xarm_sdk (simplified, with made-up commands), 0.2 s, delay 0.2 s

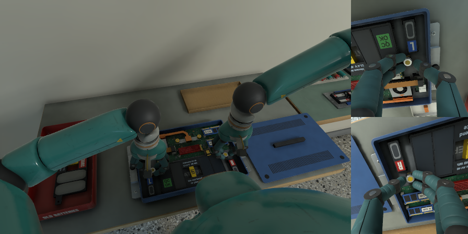R 330 -118 42, 0 1 -100, 19 98 1, 11, tips 0 -15 145, 12 14 147, -12 13 147. L 332 119 40, 0 0 -100, 21 98 0, 13, tips 0 15 145, 12 -15 147, -12 -15 146. Base. Camera 49 127 592, 63 -17 -76, -24 -97 2
right.set_servo_cartesian([330.4, -117.8, 42.1, 179.4, -0.4, 168.9])
right.set_gripper_position(74)
right.move_thumb(0.0, -14.6, 145.5)
right.move_index(11.5, 13.6, 146.8)
right.move_middle(-11.5, 13.2, 146.9)
left.set_servo_cartesian([332.0, 119.4, 40.4, 179.9, 0.0, 167.8])
left.set_gripper_position(89)
left.move_thumb(0.0, 15.4, 145.2)
left.move_index(11.5, -14.8, 146.9)
left.move_middle(-11.5, -15.0, 146.2)
base.move(0.0, 0.0, 0.0)

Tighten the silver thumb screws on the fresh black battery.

right.set_servo_cartesian([330.3, -117.8, 42.0, 179.4, -0.4, 168.8])
right.set_gripper_position(0)
right.move_thumb(0.0, -11.8, 145.3)
right.move_index(11.5, 11.5, 146.5)
right.move_middle(-11.5, 5.7, 146.9)
left.set_servo_cartesian([332.1, 119.5, 40.4, 179.9, 0.0, 167.8])
left.set_gripper_position(37)
left.move_thumb(0.0, 11.8, 145.2)
left.move_index(11.5, -14.2, 146.1)
left.move_middle(-11.5, -9.0, 146.2)
base.move(-0.1, 0.2, 0.0)
